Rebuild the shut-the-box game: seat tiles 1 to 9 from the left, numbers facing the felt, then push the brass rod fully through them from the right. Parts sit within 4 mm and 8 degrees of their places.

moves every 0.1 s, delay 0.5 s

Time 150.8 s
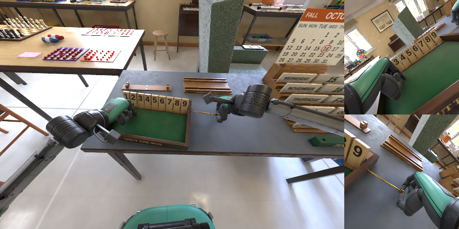C551 R552595325500600500518500598001t518534606i519556608m506545563r489543556l478542551e621544256 L467592325526589537471544415000t521456580i517450625m506457574r490460566l478461560e396584222 E495533

R489500502
R486500503
R485500503 L501508501
R485500503e492503513 Li499495501
R485500503
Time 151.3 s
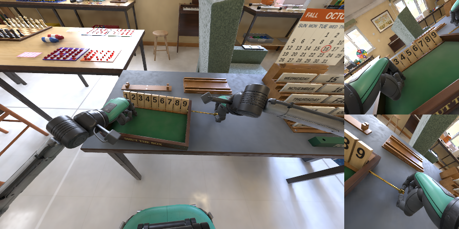C551 R551595326500600500518500598001t518534606i519556608m506545563r489543556l478542551e621545257 L467592325526589537471544415000t521456580i517449625m506457574r490460566l478461560e396584222 E495533

R485501503
R485501503 Li499496500
R485501503
R486500503 Li499497500
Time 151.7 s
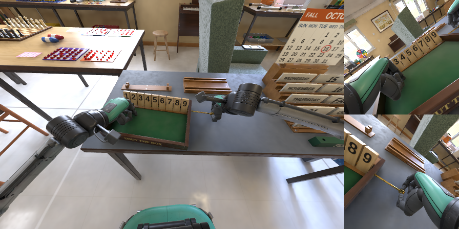C551 R547595326500600500517500598001t518534606i519556608m506545563r489543556l478542551e618547261 L467592325526589537471544415000t521456580i517449625m506457574r490460566l478461560e396584222 E495533

R485500503
R485500503
R485501503
R486501503 Li499498500
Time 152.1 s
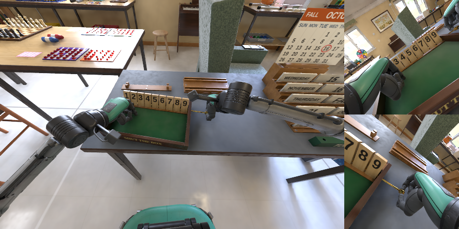C551 R541595327500600500517500598001t518534606i519556608m506545563r489543556l478542551e615548265 L467592325526589537471544415000t521456580i517448626m506457574r490460566l478461560e396584222 E495533

R488500502
R490500502
R491500502
R491501502 Li499499500
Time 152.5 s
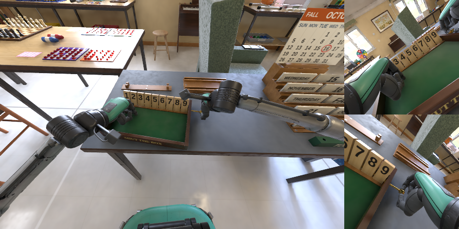C551 R536595328500600500518500598001t518534606i519556608m506545563r489543556l478542551e611550270 L467592325526589537471544415000t521456580i517448626m506457574r490460566l478461560e396584222 E495533

R492501502
R492500502
R493500502
R493500502
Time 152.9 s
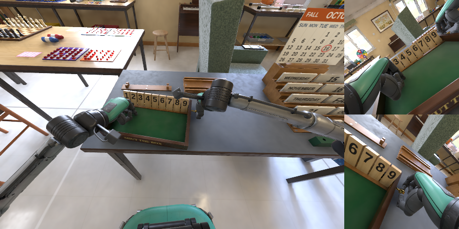C551 R531595329500600500518500598001t518534606i519556608m506545563r489543556l478542551e607552273 L467592325526589537471544415000t521456580i517448626m506457574r490460566l478461560e396584222 E495533

R495501501
Li500500499
hold
hold
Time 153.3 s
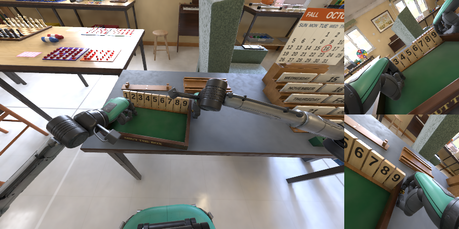C551 R528595330500600500517500598001t518534606i519556608m506545563r489543556l478542551e605553275 L467592325526589537471544415000t521456580i517448626m506457574r490460566l478461560e396584222 E495533

Rt501506497i501494497
Rt499500500i500499500
Rt500499500i500501500
Rt500498500i500501499
Rt501497500i500501499
Rt501497500i500502499
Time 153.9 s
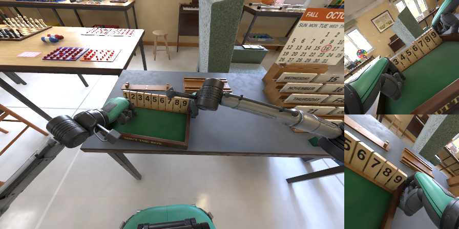C551 R527595330500600500518500598001t517534606i519556608m506545563r489543556l478542551e603553276 L467592325526589537471544415000t521456580i517449625m506457574r490460566l478461560e396584222 E495533

Rt500492500i499510499m500499504r500500503l500499503
Rt500491501i499512500m500499506r500499504 L500508500
R500500501i499508500m500500506r500498507l501498506
Rt500497500m500500506
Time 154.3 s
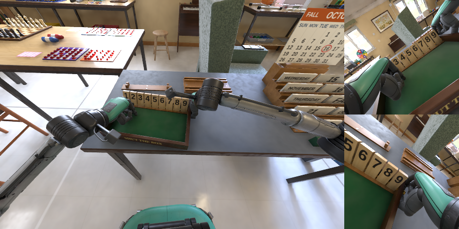C551 R526595330500600500517500598004t517533606i518558608m506545563r489543556l478542551e603553276 L467592325526589537471544415000t521456580i517450625m506457574r490460566l478461560e396584223 E495533

Rm500500505r500500503l500500503 Li500498500
Rm500499504r500500502l500500502
Rr500500502
Rm500500501
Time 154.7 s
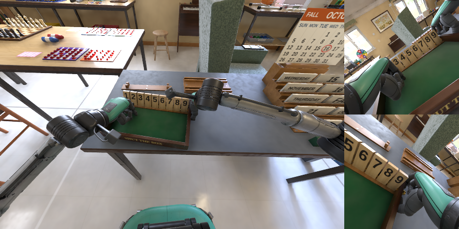C551 R526595330500600500517500598016t517525606i517567607m506544566r490542558l478541553e603553276 L467592325526589537471544415000t521456580i517450625m506457574r490460566l478461560e396584223 E495533

Rr500500502l501500501
R504499500t499493501i499507500 L500503500
R511496498t497488504i499509502 L499495499
R519490497500500503500t498492503i499508502e521488484 L497483498i499499500
R526481496502500508500t499498500e530482474 L492471496i499498500
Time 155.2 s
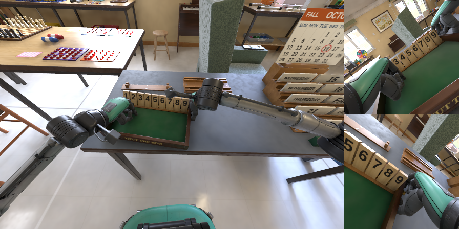C551 R526595330500600500517500598019t517522606i517570607m506543574r490541565l478539558e603553276 L467592325526589537471544415000t521456580i517449625m506457574r490460566l478461560e396584222 E495533

R528473496503500513500t501502499 L483466492i500499500
R526471495502500516500 L470470488i500500501
R523470496502500517500 L462474486
R521471496503500516500 L461476485i500499500
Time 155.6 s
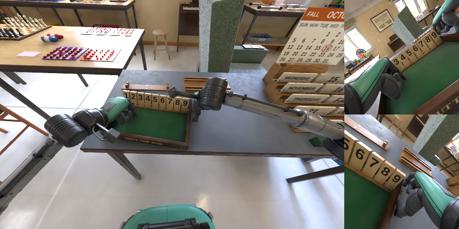C551 R528594329500600500517500598029t516516608i516576608m506544574r490541566l479539559e605552275 L467591324526590536471543415000t521456580i517450625m506457574r490460566l478461560e396583223 E495533

R518476497502500514500 L468479487500501500500i500501500
R514483498502500510500 L477484490i500500501
R508491500501500506500 L485491494i500501500
hold
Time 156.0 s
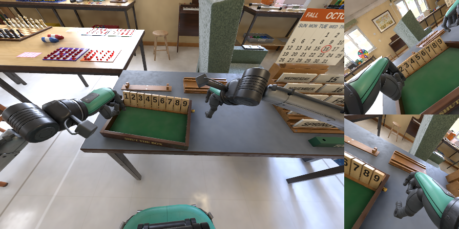C551 R539584328481598503517500598032t516515609i516579609m506544574r490541566l479539559e617545262 L457578321526590536471543415000t521456580i517453624m506457574r490460566l478461560e389576222 E495533

Li500499500
R500500500
L499500500
Li500498501
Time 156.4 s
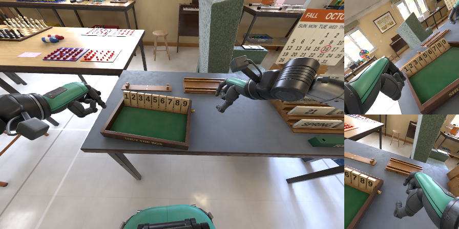C551 R545575327465593506518500598032t516515609i516579609m506544574r490541566l479539559e626537248 L446571317526589536470543415000t521456580i517452625m506457574r490460566l478461560e382565212 E495533

Li500498501
hold
Li499499500
R501500499 L500501500
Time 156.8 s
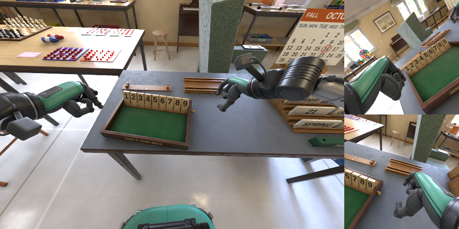C551 R545574327463593507518500598032t516515609i516579609m506544574r490541566l479539559e626536246 L444570316526590536470543415000t521456580i518454624m506457574r490460566l478461560e382565210 E495533

hold
R500500499
Li500501500
hold
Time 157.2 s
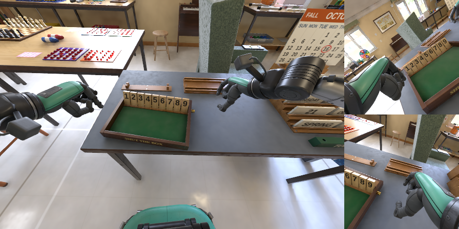C551 R545574327463593507518500598032t516515609i516579609m506544574r490541566l479539559e626536246 L444570316526590536470543415000t521456580i518452624m506457574r490460566l478461560e382565210 E495533

Li500500501
hold
hold
R500500500
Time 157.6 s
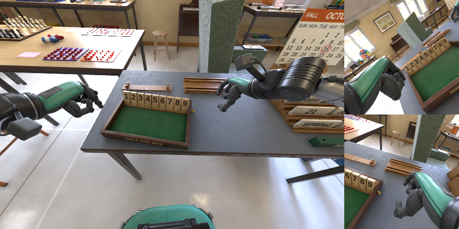C551 R545574327463593507518500598032t516515609i516579609m506544574r490541566l479539559e626536246 L444570316526590536470543415000t521456580i517452624m506457574r490460566l478461560e382565210 E495533

hold
hold
hold
hold
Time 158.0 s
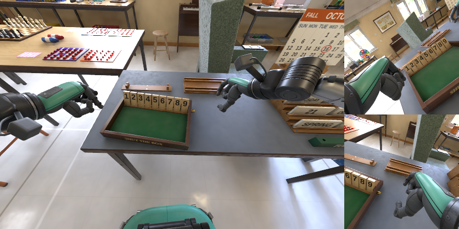C551 R545574327463593507518500598032t516515609i516579609m506544574r490541566l479539559e626536246 L444570316526590536471543415000t521456580i517453624m506457574r490460566l478461560e382565210 E495533

hold
hold
hold
hold
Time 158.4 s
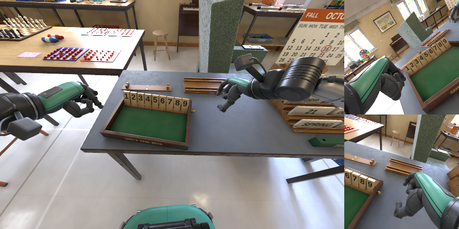C551 R545574327463593507518500598032t516515609i516579609m506544574r490541566l479539559e626536246 L444570316526590536471543415000t521456580i517453624m506457574r490460566l478461560e382565210 E495533

done
